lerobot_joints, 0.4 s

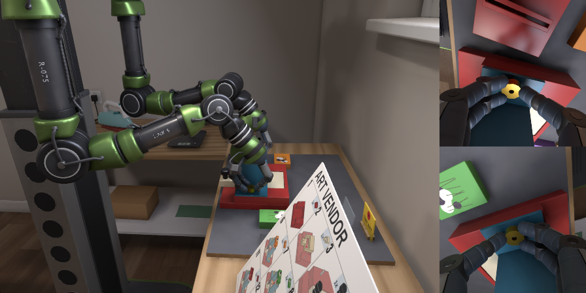R joints -21 -9 116 -16 -68 -137, 456 -78 79, 5 21 -98, -96 27 1, 14, tips 0 -16 143, 12 15 145, -12 15 145. L joints -16 -9 116 -7 -66 -150, 459 96 79, 2 -22 -97, 99 15 -1, 13, tips 0 16 143, 12 -14 145, -12 -14 145. Torso joints 730. Base. Camera 479 -817 506, -13 91 -39, 99 12 -5
{"right_j1.pos": -21.3, "right_j2.pos": -9.4, "right_j3.pos": 116.0, "right_j4.pos": -15.8, "right_j5.pos": -68.2, "right_j6.pos": -137.3, "right_grip.pos": 11, "right_thumb_x.pos": 0.0, "right_thumb_y.pos": -15.9, "right_thumb_z.pos": 142.9, "right_index_x.pos": 11.5, "right_index_y.pos": 14.6, "right_index_z.pos": 144.6, "right_middle_x.pos": -11.5, "right_middle_y.pos": 14.9, "right_middle_z.pos": 145.0, "left_j1.pos": -15.9, "left_j2.pos": -9.5, "left_j3.pos": 116.2, "left_j4.pos": -6.9, "left_j5.pos": -66.2, "left_j6.pos": -150.0, "left_grip.pos": 10, "left_thumb_x.pos": 0.0, "left_thumb_y.pos": 15.8, "left_thumb_z.pos": 142.8, "left_index_x.pos": 11.5, "left_index_y.pos": -13.9, "left_index_z.pos": 144.7, "left_middle_x.pos": -11.5, "left_middle_y.pos": -14.0, "left_middle_z.pos": 145.2, "t1.pos": 730.2, "forward.pos": 0.0, "left.pos": 0.0, "turn_left.pos": 0.0}

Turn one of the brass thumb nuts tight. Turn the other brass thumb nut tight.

{"right_j1.pos": -21.4, "right_j2.pos": -9.6, "right_j3.pos": 116.2, "right_j4.pos": -16.1, "right_j5.pos": -68.0, "right_j6.pos": -136.6, "right_grip.pos": 15, "right_thumb_x.pos": 0.0, "right_thumb_y.pos": -18.8, "right_thumb_z.pos": 143.2, "right_index_x.pos": 11.5, "right_index_y.pos": 18.5, "right_index_z.pos": 144.8, "right_middle_x.pos": -11.5, "right_middle_y.pos": 18.8, "right_middle_z.pos": 145.2, "left_j1.pos": -15.5, "left_j2.pos": -9.8, "left_j3.pos": 116.3, "left_j4.pos": -6.0, "left_j5.pos": -65.3, "left_j6.pos": -150.8, "left_grip.pos": 13, "left_thumb_x.pos": 0.0, "left_thumb_y.pos": 18.6, "left_thumb_z.pos": 143.0, "left_index_x.pos": 11.5, "left_index_y.pos": -16.8, "left_index_z.pos": 145.2, "left_middle_x.pos": -11.5, "left_middle_y.pos": -16.9, "left_middle_z.pos": 145.3, "t1.pos": 730.3, "forward.pos": 0.1, "left.pos": 0.1, "turn_left.pos": 0.0}
